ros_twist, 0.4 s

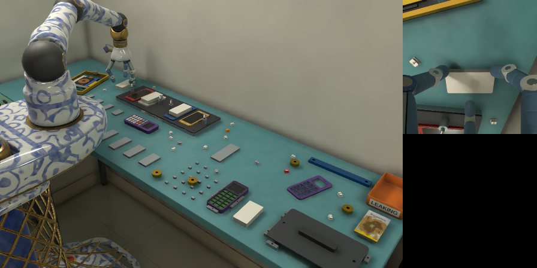R 590 333 837, 0 0 -100, 91 -41 0, 70, tips 0 -43 146, 37 21 146, -37 22 146. Base. Camera -449 -952 1516, 67 54 -51, 63 -77 2

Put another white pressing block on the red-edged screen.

twist: {linear: {x: 0.001, y: -0.001, z: -0.041}, angular: {x: 0.00, y: 0.00, z: 0.00}}
gripper: {position: 0.070}
thumb: {thumb_x: 0.000, thumb_y: 0.000, thumb_z: 0.000}
index: {index_x: 0.000, index_y: 0.000, index_z: 0.000}
middle: {middle_x: 0.000, middle_y: 0.000, middle_z: 0.000}
cmd_vel: {linear: {x: 0.000, y: 0.000}, angular: {z: 0.000}}
